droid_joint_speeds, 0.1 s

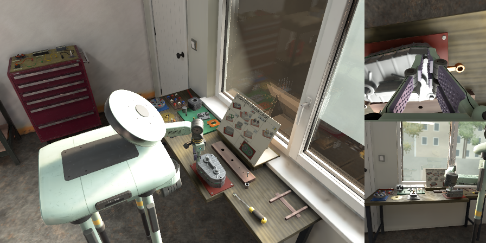R joints -102 91 75 132 79 100 157, 506 208 99, 0 0 -100, 13 99 0, 8. Torso joints 588. Base. Camera -6 -764 1209, 32 73 -60, 90 -43 -4

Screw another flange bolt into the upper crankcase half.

[-0.06, 0.26, 0.12, -0.02, -0.13, -0.26, -2.15, 0.85, 0.000, 0.000, 0.000, 0.00]
